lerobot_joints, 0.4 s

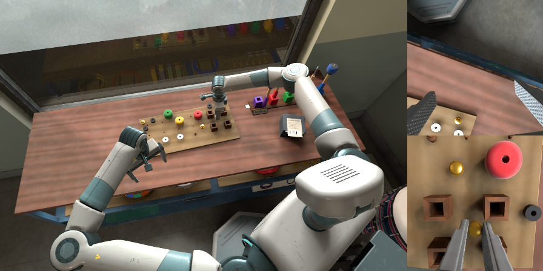R joints 85 34 -106 79 -90 71 -10, 693 -250 50, 0 0 -100, 82 -57 0, 22. L joints 93 46 -86 110 -86 95 -115, 570 235 252, 0 0 -100, 0 100 0, 128. Torso joints 726. Base. Camera 143 285 1176, 39 -30 -87, -63 -77 -1
{"right_j1.pos": 85.3, "right_j2.pos": 34.0, "right_j3.pos": -105.9, "right_j4.pos": 78.8, "right_j5.pos": -90.5, "right_j6.pos": 70.9, "right_j7.pos": -9.9, "right_grip.pos": 18, "left_j1.pos": 92.8, "left_j2.pos": 45.7, "left_j3.pos": -85.5, "left_j4.pos": 110.1, "left_j5.pos": -86.0, "left_j6.pos": 95.4, "left_j7.pos": -115.3, "left_grip.pos": 100, "t1.pos": 726.2, "forward.pos": 0.0, "left.pos": 0.0, "turn_left.pos": 0.0}

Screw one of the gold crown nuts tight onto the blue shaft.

{"right_j1.pos": 95.4, "right_j2.pos": 39.0, "right_j3.pos": -104.6, "right_j4.pos": 82.8, "right_j5.pos": -84.2, "right_j6.pos": 79.5, "right_j7.pos": -23.7, "right_grip.pos": 0, "left_j1.pos": 93.2, "left_j2.pos": 45.6, "left_j3.pos": -85.4, "left_j4.pos": 110.0, "left_j5.pos": -85.6, "left_j6.pos": 95.7, "left_j7.pos": -115.3, "left_grip.pos": 100, "t1.pos": 721.7, "forward.pos": 0.0, "left.pos": 0.1, "turn_left.pos": 0.0}
